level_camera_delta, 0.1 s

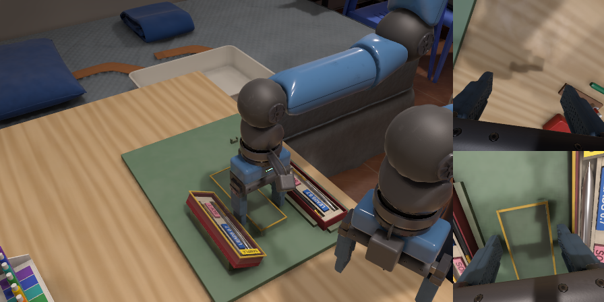R 45 566 550, 0 100 0, -84 0 -54, 76. L 186 476 326, 0 100 0, 77 0 -64, 94. Camera 597, -2 62 78, 100 3 0

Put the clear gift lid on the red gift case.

R500503500500500500500 L500500500
